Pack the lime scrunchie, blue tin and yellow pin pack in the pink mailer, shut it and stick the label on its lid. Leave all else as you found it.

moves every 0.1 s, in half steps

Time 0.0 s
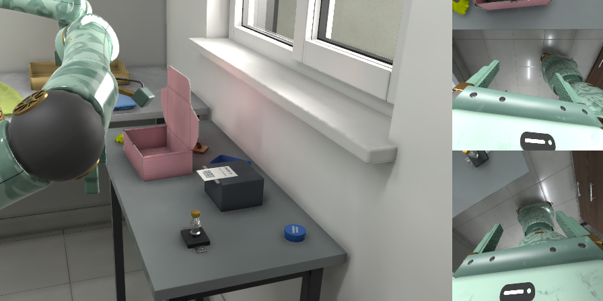C523 R453593438500600499514499401110e464547367 L415593549500600501514501401110e346529525

L498498499
R498492499e495490496 L498492499
R496476498501500498500e483464495 L496478498501500498500e496478498
R494460500e472444495 L494462500e494462500
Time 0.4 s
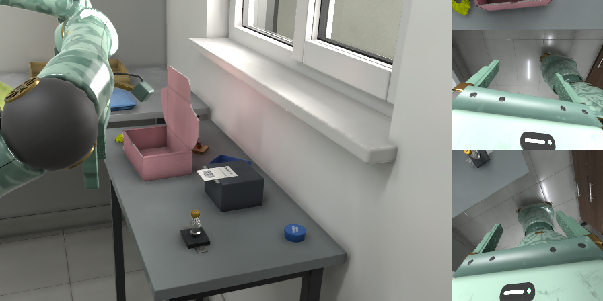C523 R453591438500600499514499401110e462544366 L415591549501600501514501401110e345527525

R494448500e469438496 L494450500e495454502
R498448499e471442497 L498448499e498452504
R503454499e476448496 L503454499e500454506
R503468499e481458499 L502466501e501460513
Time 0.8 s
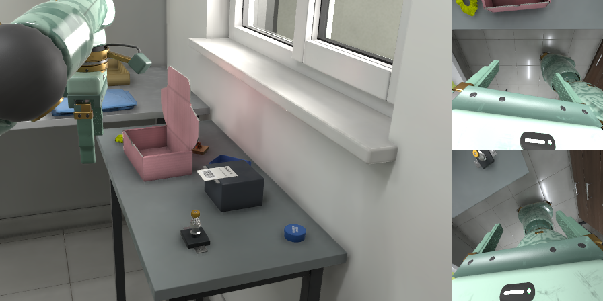C523 R452579437501600499514499401110e456531365 L414579549501600502514501401110e345516525

R504484500e489470500 L502482501499500502500e504470517
R502496501499500502500 L502496501
hold
hold
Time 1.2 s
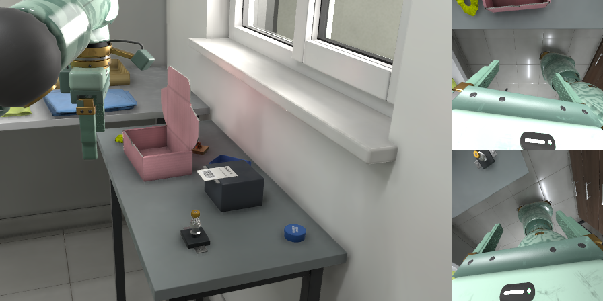C523 R453578438500600499514499401110e454527365 L415579549500600501514501401110e346513528

hold
R499498497 L498498499501500498500
R501498492501506503500 L502502496500502496500
R505498483502512510500 L504506495498506490500e475530520
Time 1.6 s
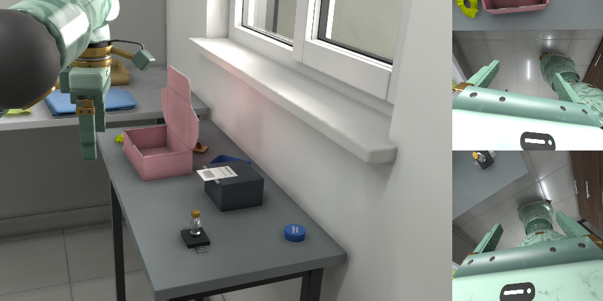C523 R453578436498600500511500401110e455528365 L415579549502600501513501401110e345513528

R510498465506524522500 L508510490495512476500e450568542
R516498450508536534500 L512516486493518465500e433600552
R518496440508546542500 L519524480492526456500e430614544
R519496434508550549500 L527532477493532449500
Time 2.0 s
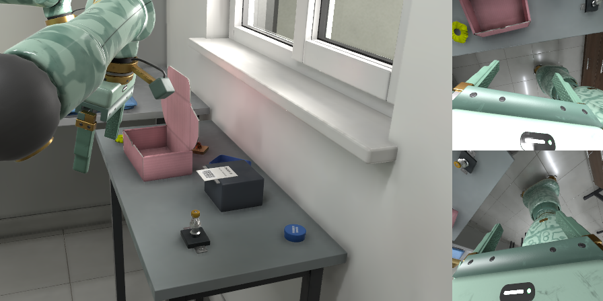C523 R456578427477597508486505401110e458535352 L418583546525597494499494400110e332533537

R518498436507550551500 L534538471492534447500
R516498440509550551500 L541544465489538448500
R515496443511550552500 L552546459489540454500
R516496446511550552500 L563548452488544460500
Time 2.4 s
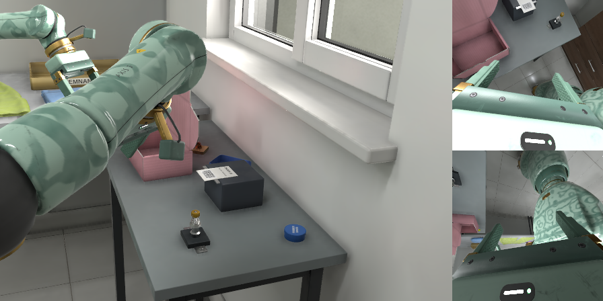C523 R460577414449581529449499414110e458549333 L427593539555580476469493405110e325556542

R518498451511548552500 L575544449492544466500
R520500456511548552500 L586536449493542471500
R522500462511548552500e470546438 L596524451495538476500
R525500465510548554500 L600516453496534483500
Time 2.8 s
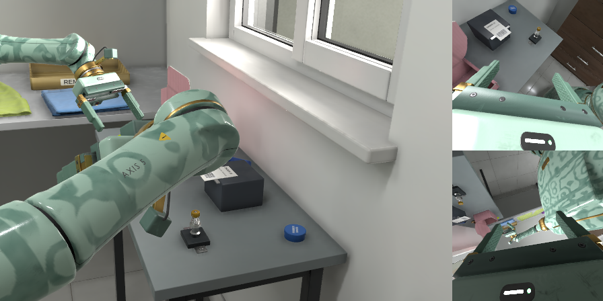C523 R464577404438554557425479438110e453561318 L446601528559565453439498421110e340567553

R529500471510548554500 L594512446500528500500
R533504477510550554500 L584512439504524517500
R537506485510550554500 L562512444510516532500
R538506492510550554500 L538510455520504541500
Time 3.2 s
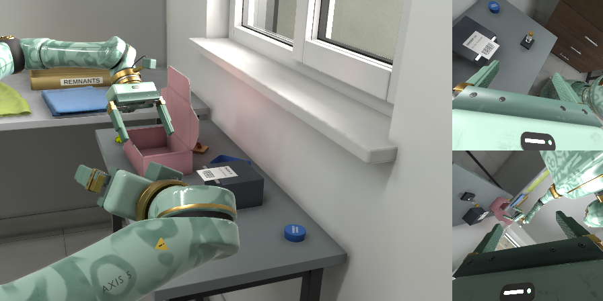C523 R473578399451522584422447468110e445570307 L465604514539574446426491434110e369570560

R540506497509550556500 L526504474531492539500
R544508503509548558500 L523498492538484533500
R544510508509548558500 L520492504534482523500
R544510509509548558500e471510477 L516490509525484513500
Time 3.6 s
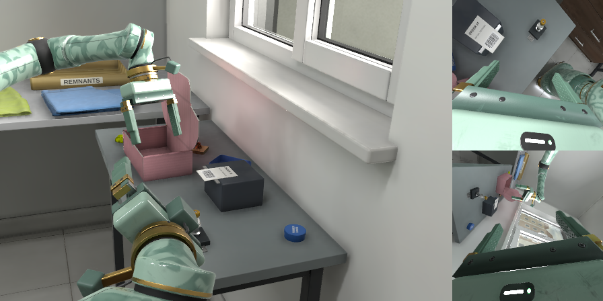C523 R481580400476502597440421487110e438576301 L470604512526591467434492425110e390569558

R541508506508546560500 L510490508517488507500
R536508502509546562500 L504494506511492505500
R533510494509546562500
R530510484510546560500
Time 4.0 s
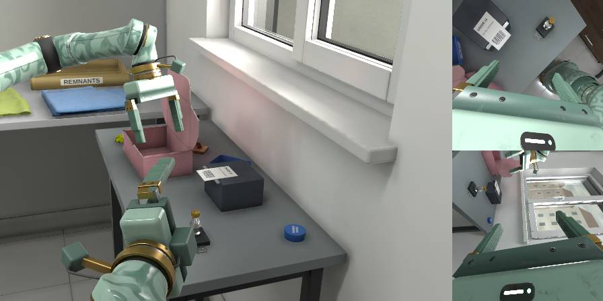C523 R491582400516493598485401495110e431577296 L471603513525594477439497421110e394568557

R531508476510546560500 L498498499
R535510469510546560500
R539514464510546560500
R540518460508548560500
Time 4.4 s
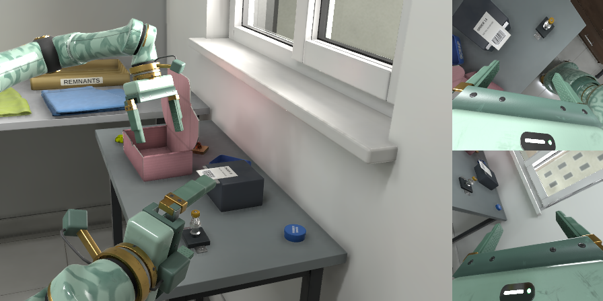C523 R499585393551502586528405486110e423577292 L471603513525594477439497421110e394568557

R543524455507548557500
R541528452507546557500
R538532449506546559500
R533532447506548559500e506500502
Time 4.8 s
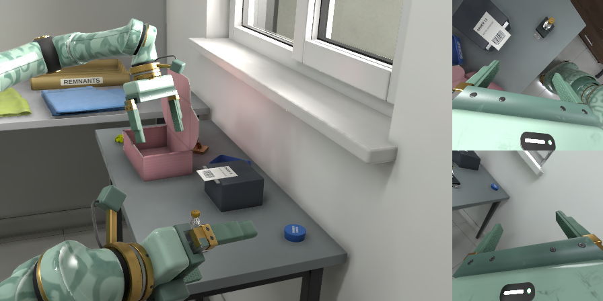C523 R508591383571526565558426466110e421576291 L471603513525594477439497421110e394568557

R526536448504546558500e516500509
R518538451503544560500
R509534456501544561500
R499528461499542560500
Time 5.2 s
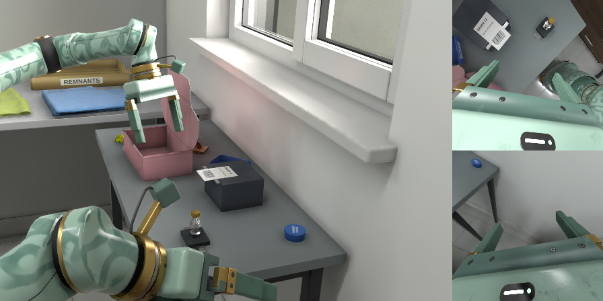C523 R511598374572553545569453445110e425575293 L471603513525594477439497421110e394568557

R488518467496538561500
R479508472493534560500
R477498482490524550500
R478490491491516537500
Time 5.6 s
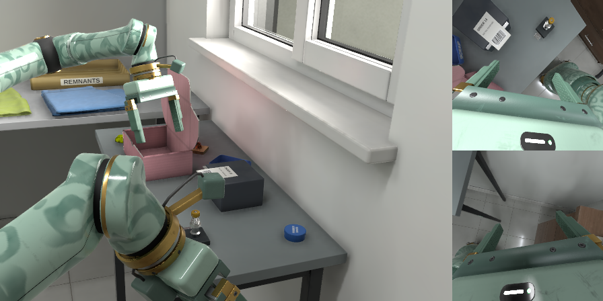C523 R507601367549583525567482428110e434571298 L471603513525594477439497421110e394568557

R483490495494510526500
R491492496496506516500
R496496498
R498498499
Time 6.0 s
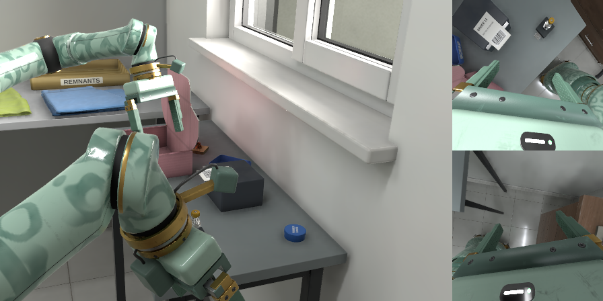C523 R505599367542588521566487426110e437568301 L471603513525594477439497421110e394568557

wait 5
L498498499
hold
hold
hold
B500505502
B500514506
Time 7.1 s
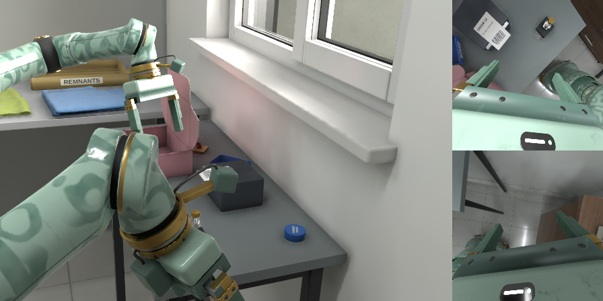C523 R505600367542588521566487426110e437569301 L471603513525594477439497421110e394568558

B500523510
B499532514
B499541517
B499547519
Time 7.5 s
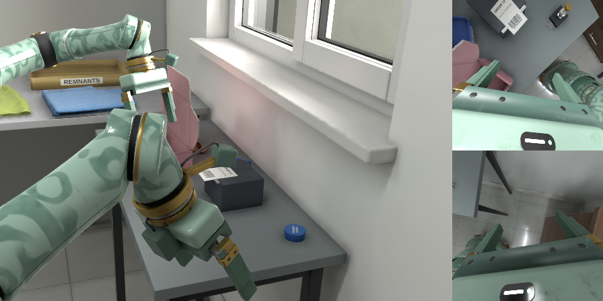C523 R505600387541588523569487429110e440569318 L465602531526594478443497418110e386568573

B499553522
B499557524
B498560526
B498561526
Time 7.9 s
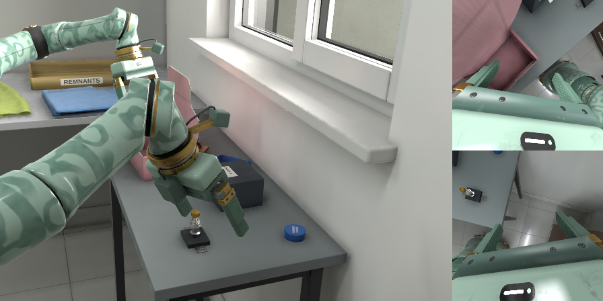C523 R503600422539588526574487434110e443569349 L452603564527594480449497414110e371568599

B498560525
B499558524
B499554523
B499549521
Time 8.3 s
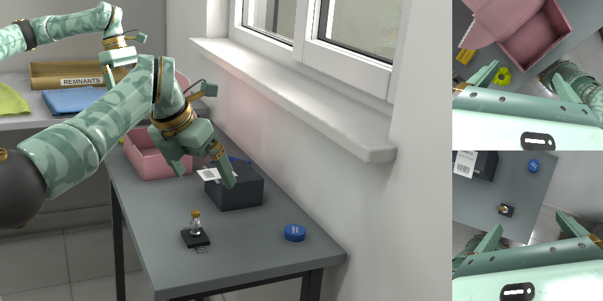C523 R497599459537588529579486440110e443568381 L436603596529594482455496411110e353568625

B499542518
R499498497 B499535515
B500527511
B500517507
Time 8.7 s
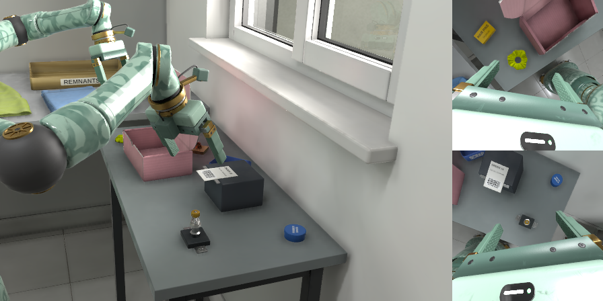C523 R492599481536588530581486444110e442568401 L425603615530594483459496409110e340568640

hold
hold
hold
hold
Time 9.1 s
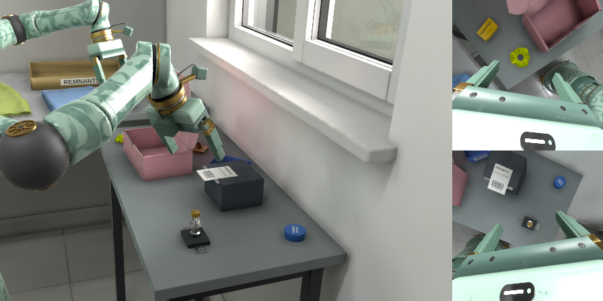C523 R492599483535588531582487444110e442568403 L424602616530594484460497408110e339568642

hold
hold
hold
L507504505499496502491
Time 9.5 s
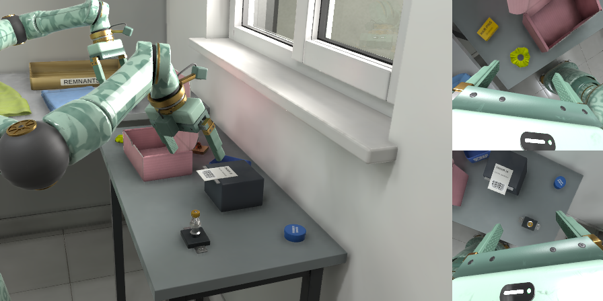C523 R492599483535588531582487444110e442568403 L424603617530594484460497408110e339568642

L515510515498488506500
L532518533495476511500
L550524553491462516500
L564528570489452521500
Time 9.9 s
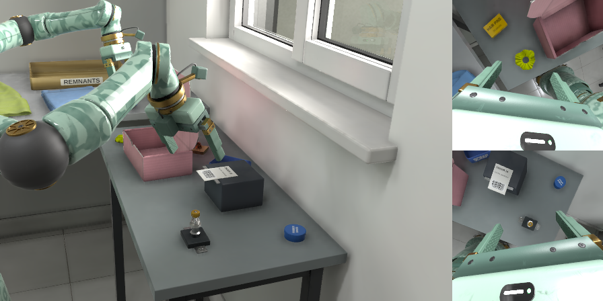C523 R492599483536588531582486444110e442568403 L431606624525596484477490403101e347568641

L573534576490444524500
L577544571495438524500
L577556560499438523500
L576570542505442524500
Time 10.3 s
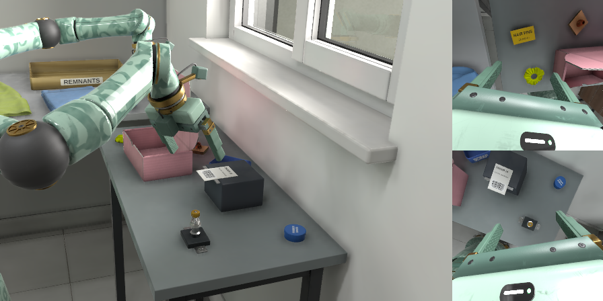C523 R492599483536588530582486444110e442568403 L445615637514598486517484403101e369569635

L570580525512446522500
L554574510515456517500
L539556501515470511500
L522536498511482505500
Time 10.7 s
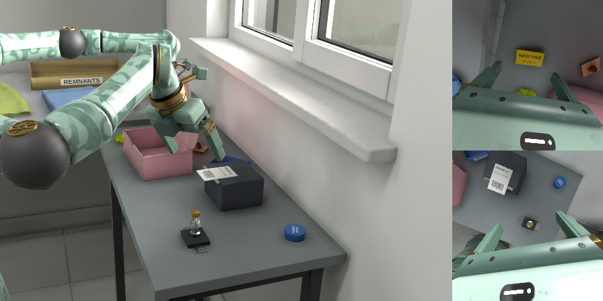C523 R492599483535588530582486444110e442568403 L459632641501600497553497415101e388573622

L512520496506490502500
L504510500504496502500
hold
hold
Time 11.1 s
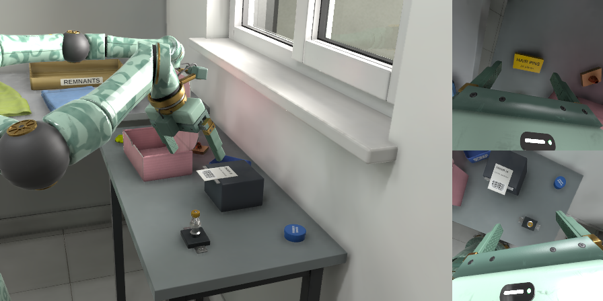C523 R492599483535588531582487444110e442568403 L460635641500600501557501418101e391575619

hold
L499506497
L499516497
L498530499
